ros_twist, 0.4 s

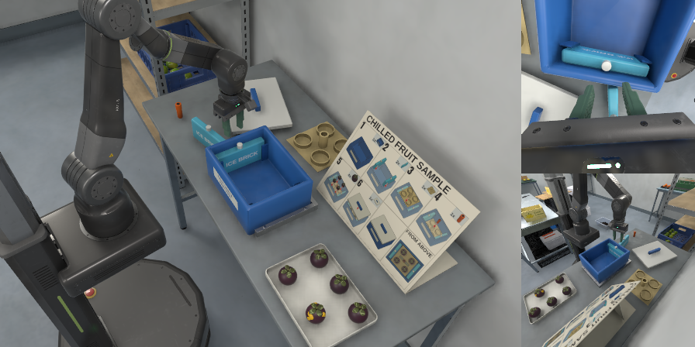R 497 -5 163, 0 0 -100, -99 -16 0, 42. Base. Camera -70 -905 1130, 40 54 -74, 80 -60 0

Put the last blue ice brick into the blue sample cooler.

twist: {linear: {x: -0.012, y: 0.052, z: 0.004}, angular: {x: -0.01, y: 0.00, z: 0.68}}
gripper: {position: 0.042}
cmd_vel: {linear: {x: 0.000, y: 0.000}, angular: {z: 0.000}}
